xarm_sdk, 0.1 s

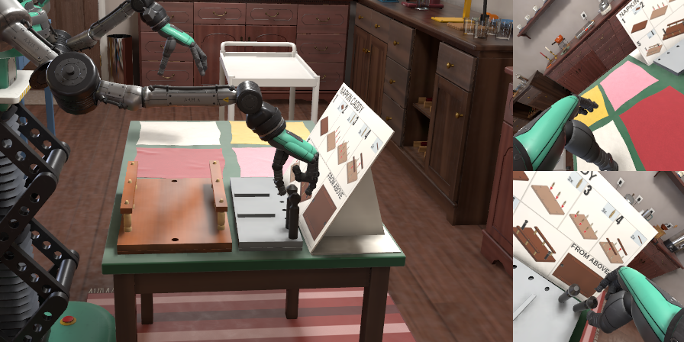R 636 -395 890, -1 0 -100, 100 -1 -1, 24, tips 15 20 124, 15 74 125, 6 44 74, -10 41 66, -21 39 60. L 417 262 992, 0 0 -100, -100 0 0, 96, tips 15 12 123, 21 -106 124, 4 -106 125, -13 -107 122, -28 -104 102. Base. Camera 385 -1682 1406, 12 93 -34, 99 -12 3
right.set_servo_cartesian([636.2, -394.7, 890.2, -179.6, 0.3, 89.7])
right.set_gripper_position(210)
right.move_thumb(15.1, 20.0, 124.2)
right.move_index(15.2, 73.6, 125.2)
right.move_middle(6.2, 43.7, 74.5)
right.move_ring(-9.9, 40.5, 66.4)
right.move_little(-21.4, 39.1, 59.8)
left.set_servo_cartesian([416.9, 262.4, 991.8, -179.9, 0.0, -90.1])
left.set_gripper_position(850)
left.move_thumb(15.0, 12.0, 123.1)
left.move_index(21.1, -105.7, 124.2)
left.move_middle(4.0, -106.2, 125.3)
left.move_ring(-12.5, -106.9, 121.5)
left.move_little(-28.1, -104.4, 102.2)
base.move(0.0, 0.0, 0.0)

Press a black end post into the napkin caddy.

right.set_servo_cartesian([636.3, -395.2, 875.7, -179.7, 0.3, 89.6])
right.set_gripper_position(208)
right.move_thumb(15.2, 19.6, 124.6)
right.move_index(14.8, 73.7, 125.3)
right.move_middle(6.1, 43.9, 73.9)
right.move_ring(-9.9, 40.5, 66.5)
right.move_little(-21.0, 38.4, 59.2)
left.set_servo_cartesian([416.9, 262.3, 991.7, -179.9, 0.0, -90.1])
base.move(0.0, -0.1, 0.0)
